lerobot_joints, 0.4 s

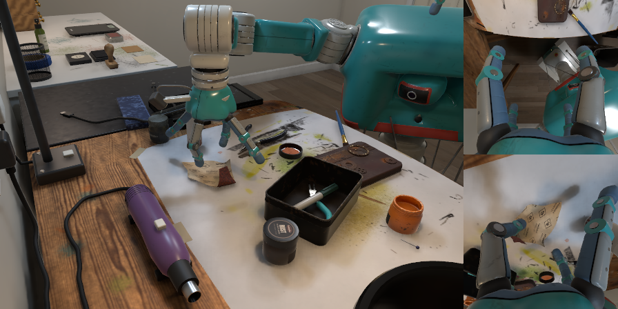R joints 96 70 -63 61 -88 104 28, 595 -454 42, -1 0 -100, -97 25 1, 63, tips 0 -38 123, 95 0 110, 0 39 123, -96 0 108. L joints 147 23 -77 52 -52 112 -20, 418 -39 277, 0 0 -100, 0 -100 0, 126, tips 0 73 123, 73 0 123, 0 -73 123, -73 0 123. Torso joints 167. Camera 1125 -276 369, -83 -22 -52, -26 96 1
{"right_j1.pos": 96.2, "right_j2.pos": 70.2, "right_j3.pos": -63.2, "right_j4.pos": 61.0, "right_j5.pos": -87.6, "right_j6.pos": 103.8, "right_j7.pos": 27.7, "right_grip.pos": 50, "right_thumb_x.pos": 0.0, "right_thumb_y.pos": -38.2, "right_thumb_z.pos": 123.4, "right_index_x.pos": 94.8, "right_index_y.pos": 0.0, "right_index_z.pos": 109.8, "right_middle_x.pos": 0.0, "right_middle_y.pos": 38.6, "right_middle_z.pos": 123.0, "right_ring_x.pos": -96.4, "right_ring_y.pos": 0.0, "right_ring_z.pos": 108.2, "left_j1.pos": 147.4, "left_j2.pos": 23.2, "left_j3.pos": -76.7, "left_j4.pos": 51.9, "left_j5.pos": -51.9, "left_j6.pos": 112.5, "left_j7.pos": -20.2, "left_grip.pos": 100, "left_thumb_x.pos": 0.0, "left_thumb_y.pos": 72.7, "left_thumb_z.pos": 123.1, "left_index_x.pos": 72.8, "left_index_y.pos": 0.0, "left_index_z.pos": 123.1, "left_middle_x.pos": 0.0, "left_middle_y.pos": -72.8, "left_middle_z.pos": 123.1, "left_ring_x.pos": -72.8, "left_ring_y.pos": 0.0, "left_ring_z.pos": 123.1, "t1.pos": 167.1}

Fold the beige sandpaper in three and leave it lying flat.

{"right_j1.pos": 94.8, "right_j2.pos": 69.6, "right_j3.pos": -63.7, "right_j4.pos": 58.8, "right_j5.pos": -87.4, "right_j6.pos": 103.4, "right_j7.pos": 31.6, "right_grip.pos": 50, "right_thumb_x.pos": 0.0, "right_thumb_y.pos": -37.8, "right_thumb_z.pos": 123.4, "right_index_x.pos": 96.4, "right_index_y.pos": 0.0, "right_index_z.pos": 108.2, "right_middle_x.pos": 0.0, "right_middle_y.pos": 38.9, "right_middle_z.pos": 123.0, "right_ring_x.pos": -96.3, "right_ring_y.pos": 0.0, "right_ring_z.pos": 108.6, "left_j1.pos": 147.4, "left_j2.pos": 23.2, "left_j3.pos": -76.7, "left_j4.pos": 51.9, "left_j5.pos": -51.9, "left_j6.pos": 112.4, "left_j7.pos": -20.1, "left_grip.pos": 100, "left_thumb_x.pos": 0.0, "left_thumb_y.pos": 72.7, "left_thumb_z.pos": 123.1, "left_index_x.pos": 72.8, "left_index_y.pos": 0.0, "left_index_z.pos": 123.1, "left_middle_x.pos": 0.0, "left_middle_y.pos": -72.8, "left_middle_z.pos": 123.1, "left_ring_x.pos": -72.8, "left_ring_y.pos": 0.0, "left_ring_z.pos": 123.1, "t1.pos": 167.1}
